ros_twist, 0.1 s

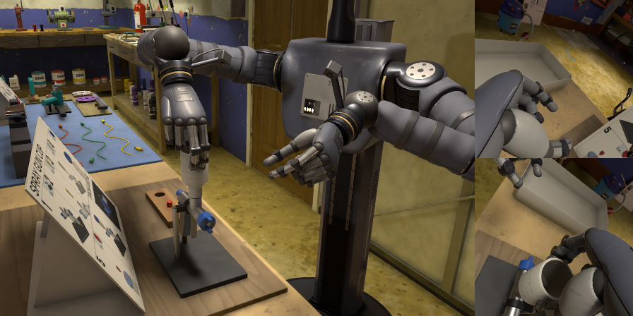R 578 -23 1029, -1 -1 -100, 53 84 -1, 45, tips 14 17 124, 24 77 125, 6 77 125, -10 41 63, -21 39 56. L 551 141 1043, 64 -64 -43, -71 -71 0, 23, tips 16 -20 125, 15 -74 126, 6 -43 74, -10 -40 66, -22 -39 59. Base. Camera 1115 513 1311, -73 -59 -35, -63 78 1

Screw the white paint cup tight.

right_twist: {linear: {x: 0.000, y: 0.000, z: 0.000}, angular: {x: 0.00, y: 0.00, z: -1.70}}
right_gripper: {position: 0.030}
right_thumb: {thumb_x: 0.000, thumb_y: 0.000, thumb_z: 0.000}
right_index: {index_x: 0.000, index_y: 0.000, index_z: 0.000}
right_middle: {middle_x: 0.000, middle_y: 0.000, middle_z: 0.000}
right_ring: {ring_x: 0.000, ring_y: -0.001, ring_z: -0.015}
right_little: {little_x: -0.005, little_y: 0.001, little_z: -0.012}
left_twist: {linear: {x: 0.000, y: 0.000, z: 0.000}, angular: {x: 0.00, y: 0.00, z: 0.00}}
left_gripper: {position: 0.023}
left_thumb: {thumb_x: 0.000, thumb_y: 0.000, thumb_z: 0.000}
left_index: {index_x: 0.000, index_y: 0.000, index_z: 0.000}
left_middle: {middle_x: 0.000, middle_y: 0.000, middle_z: 0.000}
left_ring: {ring_x: 0.000, ring_y: 0.000, ring_z: 0.000}
left_little: {little_x: 0.000, little_y: 0.000, little_z: 0.000}
cmd_vel: {linear: {x: 0.000, y: 0.000}, angular: {z: 0.00}}
